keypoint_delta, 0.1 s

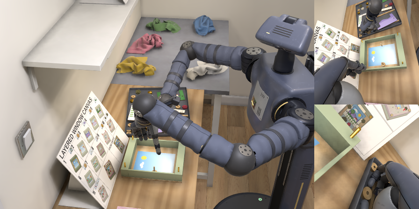R -86 1163 1373, 0 99 14, -100 0 0, 16, tips 17 25 107, 17 68 108, 6 44 74, -10 41 65, -22 39 59. L -29 853 956, 19 97 -18, 31 -23 -92, 96, tips 15 12 123, 21 -106 124, 4 -106 125, -13 -107 122, -28 -104 102. Base. Camera 1165, -1 59 81, 100 2 0

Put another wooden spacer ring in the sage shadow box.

R500500500495500500505500500t501503500i500495500m500500500r500500500l500500500 L500500500500500500500500500 B500500500
